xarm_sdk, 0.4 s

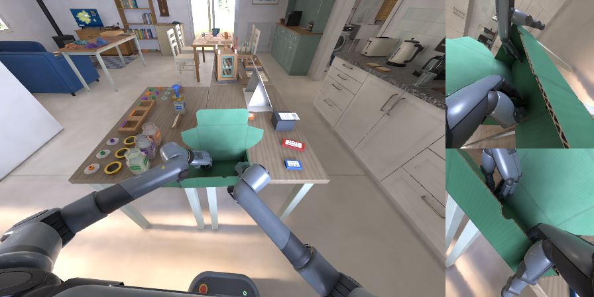R 510 -56 836, 8 -12 -99, 95 30 4, 96, tips 16 -13 122, 29 106 123, 6 107 125, -18 107 121. L 572 131 840, 35 10 -93, -37 93 -4, 0, tips 18 -42 121, 24 -56 122, 6 -54 123, -13 -53 121. Base. Head 4 45. Camera 127 6 1421, 70 5 -71, 7 -100 0
right.set_servo_cartesian([510.4, -56.2, 836.3, 177.4, 7.9, 107.4])
right.set_gripper_position(850)
right.move_thumb(16.4, -13.1, 121.8)
right.move_index(29.1, 106.2, 123.4)
right.move_middle(5.6, 106.6, 124.8)
right.move_ring(-18.0, 106.8, 121.0)
left.set_servo_cartesian([572.4, 130.7, 839.7, -177.4, 21.2, -157.3])
left.set_gripper_position(0)
left.move_thumb(17.8, -41.6, 120.5)
left.move_index(24.4, -56.0, 122.4)
left.move_middle(5.6, -54.5, 122.9)
left.move_ring(-13.1, -52.6, 120.8)
base.move(0.0, 0.0, 0.0)
head.move(3.9, 45.4)

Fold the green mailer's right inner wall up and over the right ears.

right.set_servo_cartesian([513.5, -44.1, 846.4, 177.3, 6.9, 106.6])
right.move_thumb(17.4, -13.1, 121.8)
right.move_index(29.3, 106.2, 123.5)
right.move_middle(5.6, 106.8, 124.7)
right.move_ring(-18.0, 105.0, 121.3)
left.set_servo_cartesian([570.7, 137.0, 820.0, -179.3, 20.5, -157.8])
left.move_thumb(20.6, -60.3, 111.9)
left.move_index(23.4, -44.9, 118.4)
left.move_middle(5.6, -50.1, 120.9)
left.move_ring(-13.3, -50.7, 120.0)
base.move(0.0, 0.0, -0.1)
head.move(3.9, 45.5)
